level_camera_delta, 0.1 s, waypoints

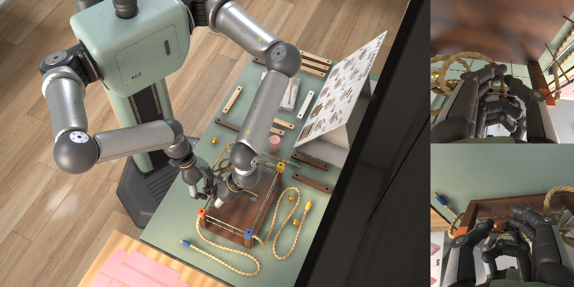R -106 1341 653, 32 93 -17, 47 0 89, 27, tips 0 -23 145, 23 24 147, 0 21 147, -23 -21 97. L -71 1355 635, -38 91 15, -38 0 -92, 3, tips 0 12 146, 23 -1 142, 0 -9 146, -23 22 98. Base. Camera 1442, -5 85 52, 100 6 0

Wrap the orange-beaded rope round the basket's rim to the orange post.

R502494496502495504501t500500500i500500500m500501500r500500500 L500500500500500500497t500497499i500500500m500505498r500500501 B501500500
